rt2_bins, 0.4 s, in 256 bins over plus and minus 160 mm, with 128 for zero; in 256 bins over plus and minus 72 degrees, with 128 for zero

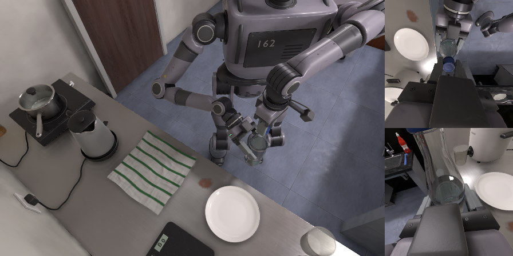R 434 -83 134, 72 58 -37, 64 -77 3, 67. L 425 -89 269, 0 1 -100, -64 77 1, 29. Camera 813 -308 877, -55 -1 -83, 4 100 -4

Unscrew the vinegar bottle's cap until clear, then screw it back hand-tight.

0 128 128 128 128 128 128 100 129 128 130 128 128 174 255
